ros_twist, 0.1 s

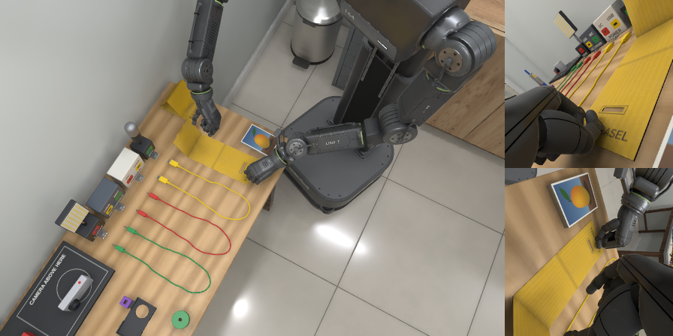R 540 -190 101, 58 -3 -82, -30 92 -25, 32, tips 13 8 104, 13 69 106, 5 36 63, -8 33 56, -18 33 50. L 502 1 -7, 34 -8 -94, -92 19 -35, 0, tips 29 -55 85, 17 -35 53, 4 -34 54, -8 -31 50, -19 -31 46. Base. Camera 781 357 1345, -21 -26 -94, -78 63 0

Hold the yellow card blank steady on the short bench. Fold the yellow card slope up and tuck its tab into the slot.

right_twist: {linear: {x: 0.060, y: -0.151, z: -0.140}, angular: {x: -0.09, y: -0.03, z: 0.18}}
right_gripper: {position: 0.032}
right_thumb: {thumb_x: 0.000, thumb_y: 0.000, thumb_z: 0.000}
right_index: {index_x: 0.000, index_y: 0.000, index_z: 0.000}
right_middle: {middle_x: 0.000, middle_y: 0.000, middle_z: 0.000}
right_ring: {ring_x: 0.000, ring_y: 0.000, ring_z: 0.000}
right_little: {little_x: 0.000, little_y: 0.000, little_z: 0.000}
left_twist: {linear: {x: -0.003, y: -0.004, z: 0.001}, angular: {x: 0.00, y: 0.00, z: 0.00}}
left_gripper: {position: 0.000}
left_thumb: {thumb_x: -0.010, thumb_y: 0.005, thumb_z: 0.013}
left_index: {index_x: 0.000, index_y: 0.000, index_z: 0.000}
left_middle: {middle_x: 0.000, middle_y: 0.000, middle_z: 0.000}
left_ring: {ring_x: 0.000, ring_y: 0.000, ring_z: 0.000}
left_little: {little_x: 0.000, little_y: 0.000, little_z: 0.000}
cmd_vel: {linear: {x: 0.000, y: 0.000}, angular: {z: 0.00}}
